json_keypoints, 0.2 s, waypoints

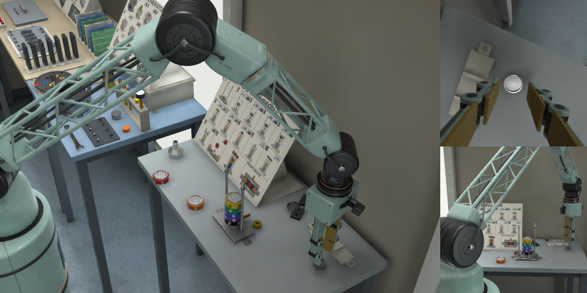R 756 -482 916, 0 0 -100, -97 -26 0, 50. Camera 6 -1200 2047, 40 68 -61, 86 -51 0
{"arm": {"points": [756.1, -482.5, 1035.6, 789.8, -473.0, 915.7, 722.6, -491.2, 915.6]}}

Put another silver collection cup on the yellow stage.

{"arm": {"points": [755.8, -481.9, 1031.9, 789.7, -472.9, 912.0, 722.5, -491.0, 911.8]}}
